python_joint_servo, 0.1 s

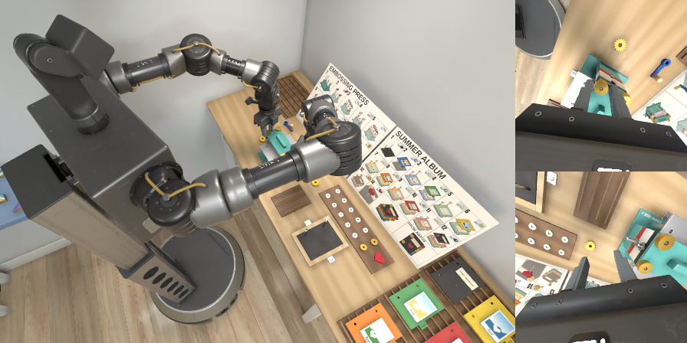R joints 97 28 -118 87 -66 7 132, 569 -259 151, 0 0 -100, -30 95 0, 46. L joints 90 -11 -109 55 -74 11 69, 574 -28 151, 0 0 -100, 100 2 0, 31. Torso joints 816. Base. Camera 30 -571 1027, 36 41 -84, 72 -70 -4
right.servo_j([1.688, 0.487, -2.056, 1.523, -1.150, 0.122, 2.299])
right.gripper.move(0.046)
left.servo_j([1.574, -0.197, -1.910, 0.957, -1.289, 0.194, 1.201])
left.gripper.move(0.031)
torso.move(0.816)
base.move(0.000, 0.000, 0.000)

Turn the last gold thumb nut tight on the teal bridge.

right.servo_j([1.691, 0.488, -2.055, 1.524, -1.152, 0.125, 2.299])
left.servo_j([1.587, -0.201, -1.936, 0.966, -1.272, 0.217, 1.709])
torso.move(0.815)
